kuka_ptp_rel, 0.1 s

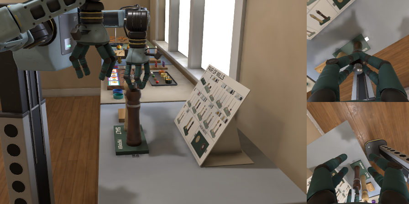R joints 117 95 -90 130 -74 112 51, 314 -361 342, 0 0 -100, -98 21 0, 48, tips 18 -32 131, 19 32 131, -19 32 131, -19 -32 131. L joints 93 -5 -88 80 -87 92 -25, 396 -119 246, 0 0 -100, -34 -94 0, 0, tips 19 8 127, 19 -3 126, -19 -16 130, -19 17 130. Torso joints 753. Base. Camera 572 -1211 542, -10 95 -31, 99 11 1

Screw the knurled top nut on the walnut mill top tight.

R: GRIP(48.0)
L: GRIP(7.2)
L: SET_thumb({thumb_x 0.0, thumb_y 4.6, thumb_z 2.0})
L: SET_index({index_x 0.0, index_y -7.1, index_z 3.0})
L: SET_middle({middle_x 0.0, middle_y -7.2, middle_z 3.0})
L: SET_ring({ring_x 0.0, ring_y 7.2, ring_z 3.0})
